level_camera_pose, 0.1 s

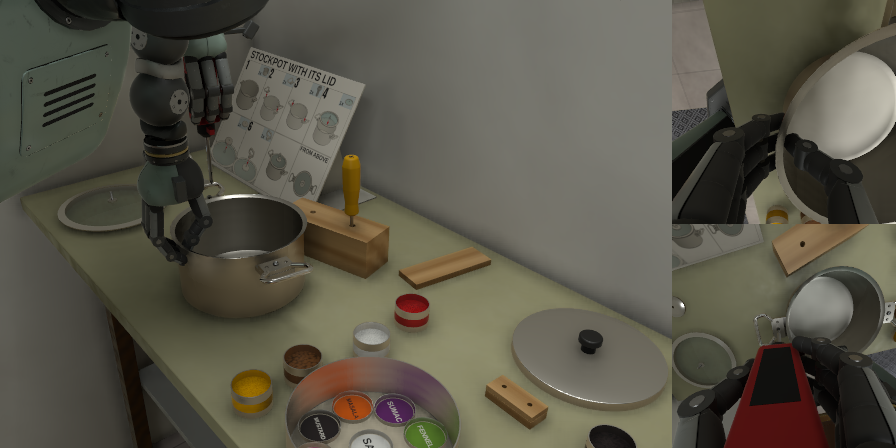R -206 321 983, 2 100 -3, 48 -3 -88, 36, tips 0 -32 145, 23 17 147, 0 21 147, -23 19 146. L -233 487 832, 0 100 2, 87 -1 48, 0, tips 0 9 144, 23 -5 147, 0 -6 146, -23 -4 146. Base. Camera 588, 0 47 88, 100 0 0
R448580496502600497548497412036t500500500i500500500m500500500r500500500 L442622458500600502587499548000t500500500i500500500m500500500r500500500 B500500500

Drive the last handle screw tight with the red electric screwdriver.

R448582496502600497548497412021t500529491i500482493m500480493r500482494 L442622458500600502588499548000t500477487i500512495m500515492r500511495
